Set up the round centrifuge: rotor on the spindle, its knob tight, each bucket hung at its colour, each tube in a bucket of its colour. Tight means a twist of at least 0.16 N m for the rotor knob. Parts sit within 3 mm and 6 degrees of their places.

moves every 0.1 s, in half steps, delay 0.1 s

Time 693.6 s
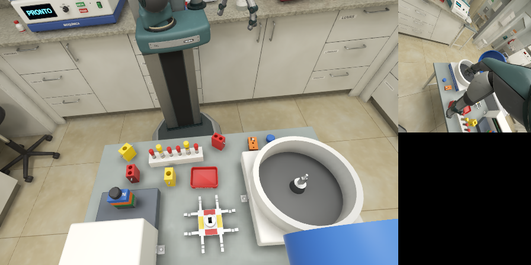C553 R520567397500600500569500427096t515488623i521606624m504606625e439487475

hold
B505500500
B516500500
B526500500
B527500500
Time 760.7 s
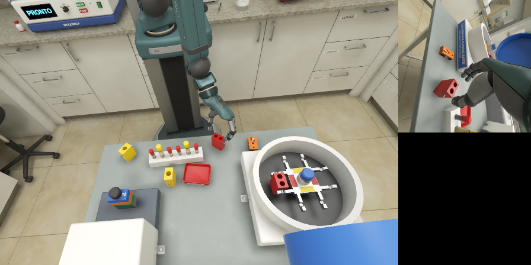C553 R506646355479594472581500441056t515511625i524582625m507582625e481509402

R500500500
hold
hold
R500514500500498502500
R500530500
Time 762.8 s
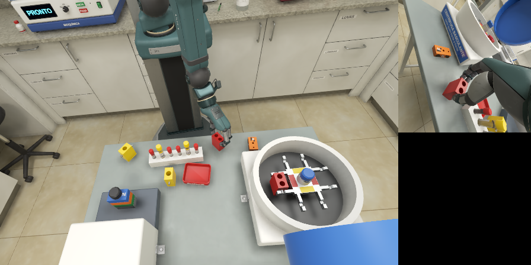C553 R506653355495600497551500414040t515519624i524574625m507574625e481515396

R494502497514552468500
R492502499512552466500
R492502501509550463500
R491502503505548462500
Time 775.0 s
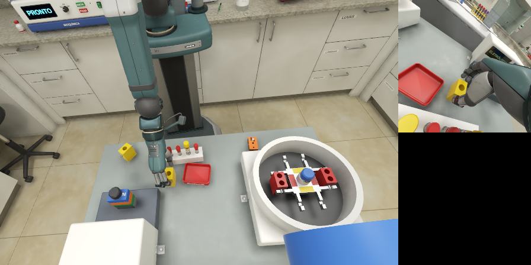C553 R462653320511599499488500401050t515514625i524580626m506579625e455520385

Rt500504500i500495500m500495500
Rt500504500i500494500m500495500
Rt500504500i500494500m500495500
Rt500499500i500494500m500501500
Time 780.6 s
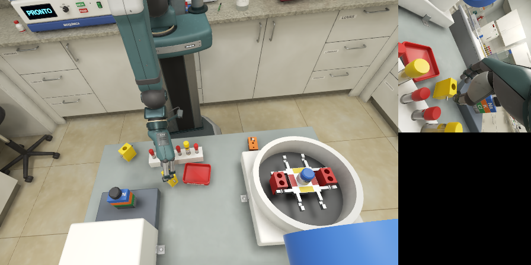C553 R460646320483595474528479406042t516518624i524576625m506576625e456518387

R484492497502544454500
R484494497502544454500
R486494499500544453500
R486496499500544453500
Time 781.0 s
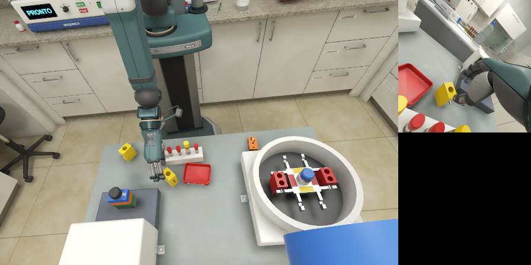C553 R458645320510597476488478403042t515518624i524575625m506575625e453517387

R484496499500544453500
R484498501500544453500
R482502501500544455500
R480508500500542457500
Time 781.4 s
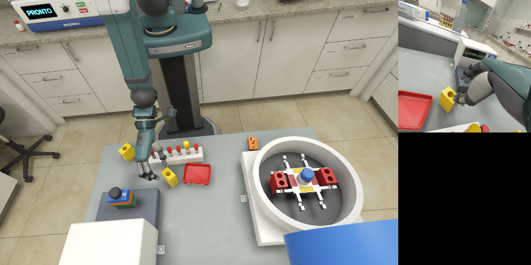C553 R455644320534589469451489414042t515518624i524575625m506575625e450518387

R482512499498532465500
R486514499498522477500
R492510501500512488500
R496504501501506494500
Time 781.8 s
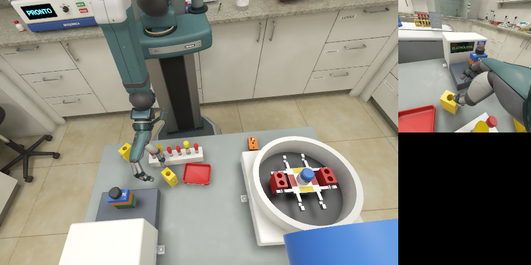C553 R453647319544581461434499425042t515518624i524575625m506575625e448521385

hold
R498500500
R498500500
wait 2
R516506503500496500500m500501500
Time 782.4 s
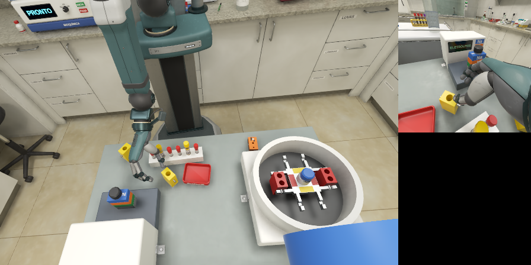C553 R453647319544581461434500425042t515518624i524575625m506575625e448521385

R532512504500494500500
R536518504500492500500
R532520504500494500500t500504500i500496500m500496500
R520522502498496500500t501504500i500498500m500498500
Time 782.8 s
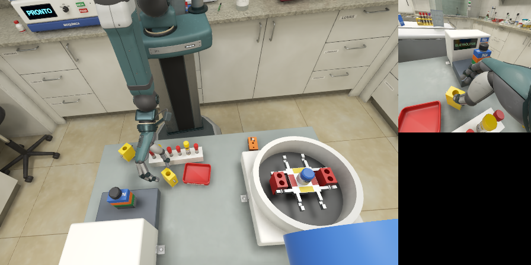C553 R459650320545581463437500422042t515518624i524575625m506576625e451523383

R510524502t500504500i500495500m500495500
R504518501t500504500i500494500m500495500
R502508500t500504500m500495500
Rt500504500i500494500m500495500
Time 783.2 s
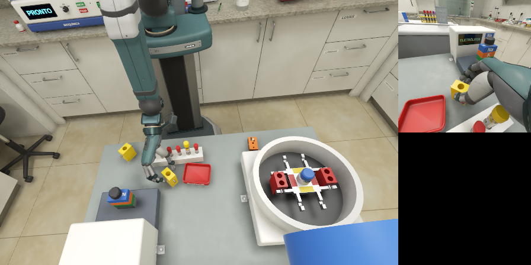C553 R461654320546581463438500421031t515523624i524569626m506570625e452527380

Rt500504500i500494500m500495500
Rt500499500i500499500m500495500
Rt500499500m500495500
R500500500502500500500t500504499i499496499m500499499
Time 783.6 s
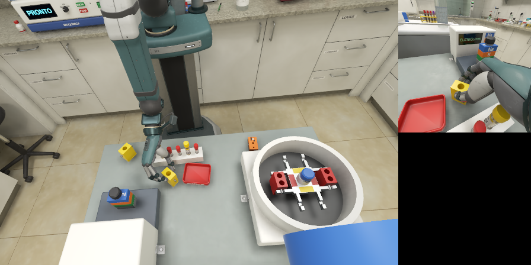C553 R461654320546581463438500421026t515524625i524566626m506565626e452527380

R500500500503496505500t501509499i499495499m500499499
R500500498506490509500
R503500496511484516500t500507499
R503500496515480521500m500498499
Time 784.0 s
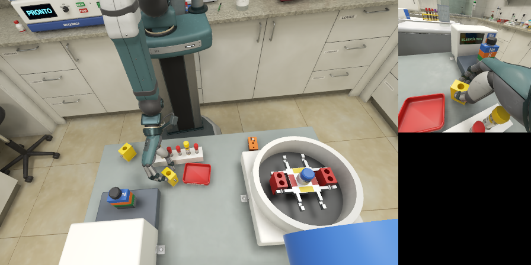C553 R461654320544584469442500419025t515525625i524565626m506565625e452525381

R503500496511482518500
R500500498508486514500
R500500498505492507500
R500500498504496503500
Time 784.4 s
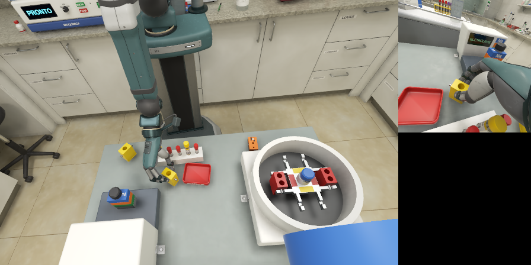C553 R461654320536591480452500412025t515525625i524565626m506565625e453523383

R500500500502498502500
R500500500
hold
hold
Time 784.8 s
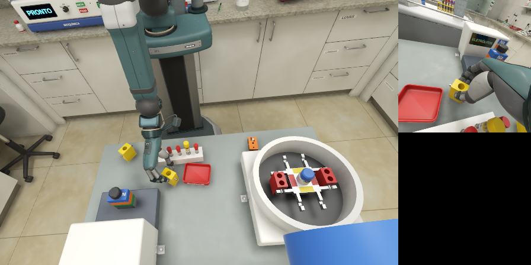C553 R461654320535592481454500411025t515525625i524565626m506565625e453523383

R500472500t500510498i499494499m500496499
R504444501t500513497i499493498m500495498
R526422501498496500500t501513497
R553416499498490500500t502514497i499492498m499494498
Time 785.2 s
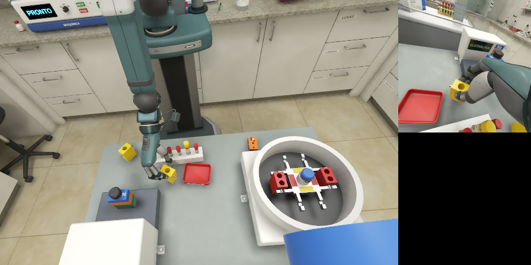C553 R463644320536591481455500411024t514526625i524564626m507564625e454515389

R580420498498484500500
R600430500500480498500
R608436499500478498500
R610436497498478498500
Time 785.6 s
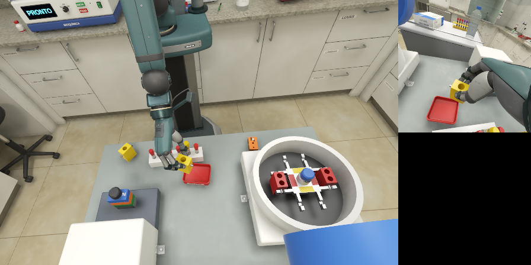C553 R483628320539591486467499405023t514526625i524564626m506564625e461505400

R612436498498480498500
R612434500500480498500
R609436501500480498500
R610436499500480498500
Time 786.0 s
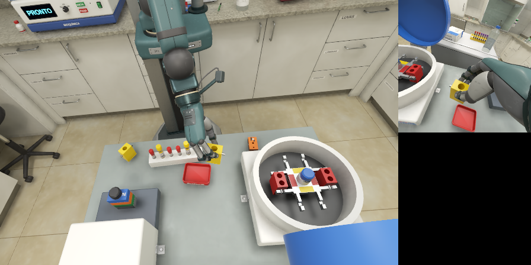C553 R506614320541591492482499402023t514526625i524564626m506564625e468501408

R610436499498480498500
R611442502498482498500
R609460501500482498500
R606482501500484498500
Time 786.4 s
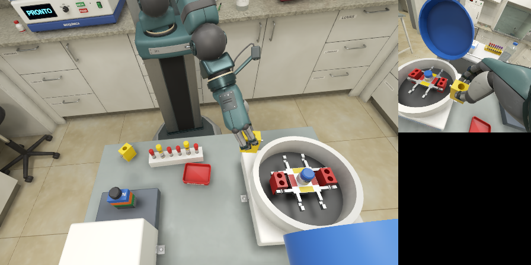C553 R529602320542591497496499400023t514526625i524564626m506564625e474500411

R598508499500486498500
R586526499498488498500
R577540500498488500500
R573546501500490500500
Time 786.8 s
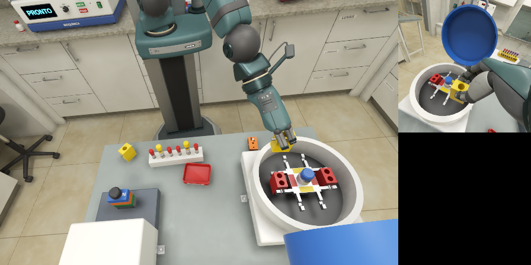C553 R548606320543590501506499400023t514526625i524564626m506564625e483507406

R563548501500492498500
R550548503498494498500
R528542501
R510536502500498500500
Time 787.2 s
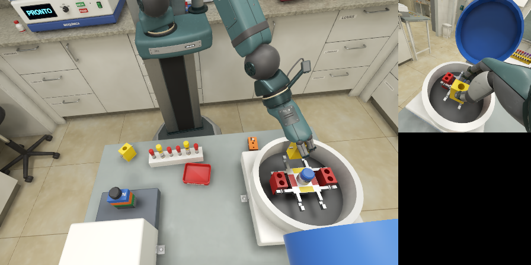C553 R559617320543590504511499401023t514526625i524564626m506564625e490515401

R500524500
hold
R498502500
R500502502
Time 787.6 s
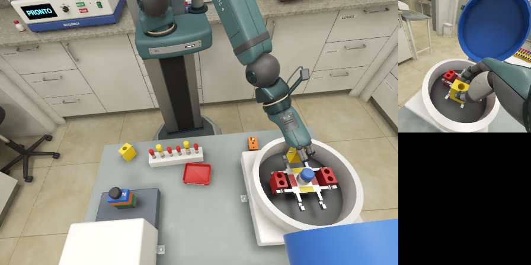C553 R559620320543590504511499401023t514526625i524564626m506564625e491517400

hold
hold
hold
R498502502497504493500
R497504504494508487500
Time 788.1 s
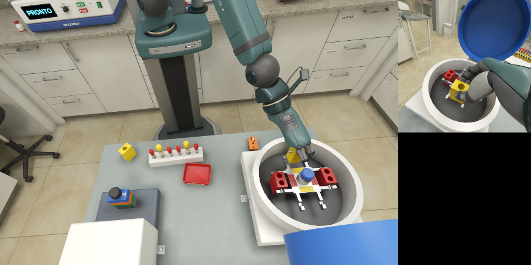C553 R560620320544590503511498401023t514526625i524564626m506564625e491517400

R497508504496506489500
R500512502
R500514500
R500510500
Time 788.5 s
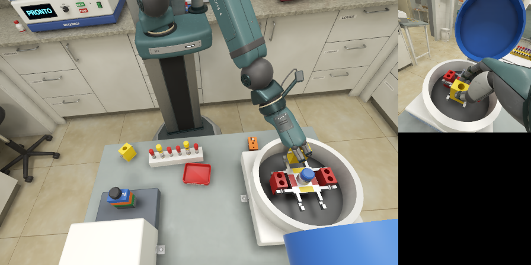C553 R559622320549587500507495400023t514526625i524564626m506564625e491517400

R500506500
R500504500
Rt503514497i499491498m500495499
hold
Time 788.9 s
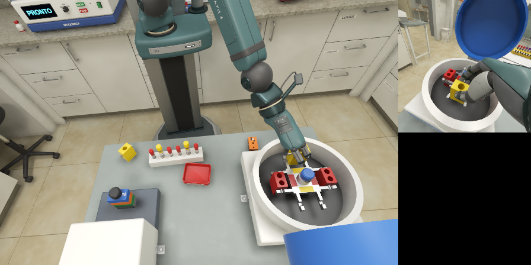C553 R560624320549587500508495400023t514526625i524564626m506564625e492519399

hold
hold
hold
hold
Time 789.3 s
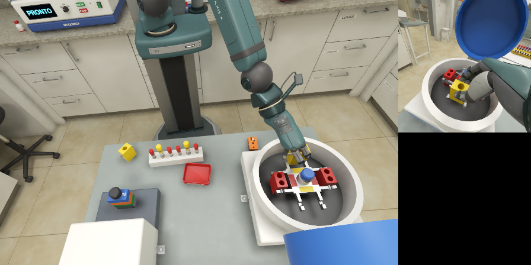C553 R560624320549587500508495400023t515526625i524564626m506564626e492519399

hold
hold
hold
R500516500
R500530500
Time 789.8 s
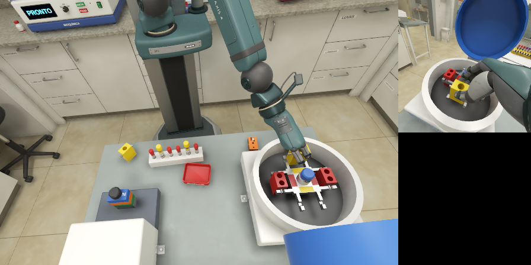C553 R560624320549587500508495400023t515526625i524564626m506564626e492519398

R500534500
R500528500
R498524500
R500518498
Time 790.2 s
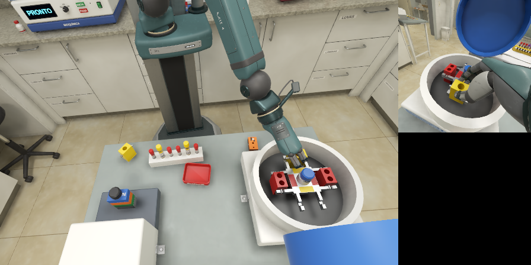C553 R560631320549587500508496400023t515526625i524564626m506564626e494523396

R500512500
R500506500t501510498i499493498m500497499
R498504500t500503499i500498499m500499499
Rt500499500i500501500m500501500
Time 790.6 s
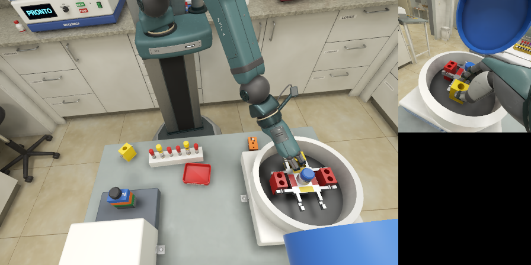C553 R560634320549587500508495400024t515526625i524564626m506564626e494525395

Rt500497500i500503500m500503500
R500500502t500495500i500505500m500505500
Rt500494500i499509500m500507500
R500500500t500499500i500506500m500505500
